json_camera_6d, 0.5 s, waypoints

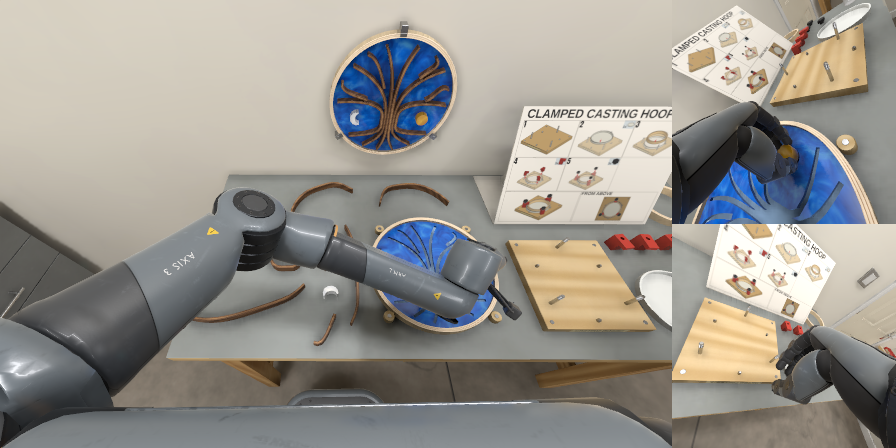R 596 164 452, 0 59 80, 49 -70 52, 15, tips 17 31 124, 25 63 124, 6 63 124, -13 41 66. L 321 127 619, 7 57 82, -76 56 -33, 20, tips 17 -27 123, 25 -63 125, 6 -65 124, -14 -43 56. Base. Camera 611, 0 -59 -81
{"right": {"position": [0.596, 0.164, 0.452], "rotation": [-0.871, -0.396, 0.290, 0.491, -0.700, 0.518], "gripper": 0.015, "thumb": [0.017, 0.031, 0.124], "index": [0.025, 0.063, 0.124], "middle": [0.006, 0.063, 0.124], "ring": [-0.013, 0.041, 0.066]}, "left": {"position": [0.321, 0.127, 0.619], "rotation": [0.642, 0.602, -0.475, -0.763, 0.556, -0.328], "gripper": 0.020, "thumb": [0.017, -0.027, 0.123], "index": [0.025, -0.063, 0.125], "middle": [0.006, -0.065, 0.124], "ring": [-0.014, -0.043, 0.056]}, "base": [0.000, 0.000, 0.000]}

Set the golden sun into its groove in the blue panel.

{"right": {"position": [0.596, 0.163, 0.452], "rotation": [-0.871, -0.396, 0.290, 0.491, -0.700, 0.519], "gripper": 0.015, "thumb": [0.017, 0.030, 0.124], "index": [0.025, 0.063, 0.124], "middle": [0.006, 0.063, 0.124], "ring": [-0.013, 0.041, 0.066]}, "left": {"position": [0.321, 0.129, 0.619], "rotation": [0.643, 0.601, -0.475, -0.763, 0.556, -0.329], "gripper": 0.006, "thumb": [0.021, -0.056, 0.113], "index": [0.024, -0.048, 0.120], "middle": [0.006, -0.051, 0.118], "ring": [-0.013, -0.043, 0.057]}, "base": [0.000, 0.000, 0.000]}
